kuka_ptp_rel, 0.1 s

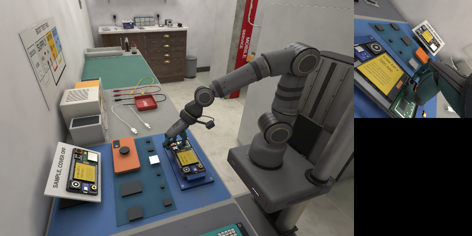R joints 21 -8 9 125 21 27 -29, 450 -42 26, 0 0 -100, 100 2 0, 8, tips 15 24 90, 15 53 91, 5 37 55. Torso joints 404. Base. Camera 616 469 503, -27 -80 -54, -95 32 1

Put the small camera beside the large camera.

PTP_REL {A1 0.05, A2 -0.17, A3 0.03, A4 -0.24, A5 -0.19, A6 0.39, A7 0.24}
GRIP(9.4)
